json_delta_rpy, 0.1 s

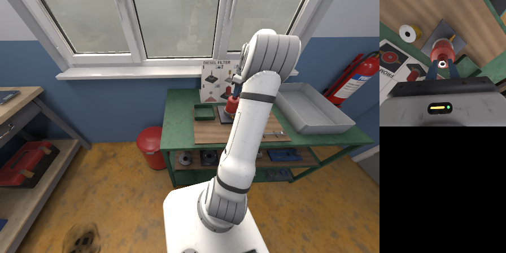R 559 -292 198, 0 -1 -100, -55 83 -1, 25. Camera -1 132 640, 63 -16 -76, -24 -97 0

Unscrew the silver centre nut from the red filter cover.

{"arm": {"position": {"x": -0.4, "y": -0.2, "z": -0.2}, "rotation": {"roll": 0.1, "pitch": 0.2, "yaw": -2.4}}}
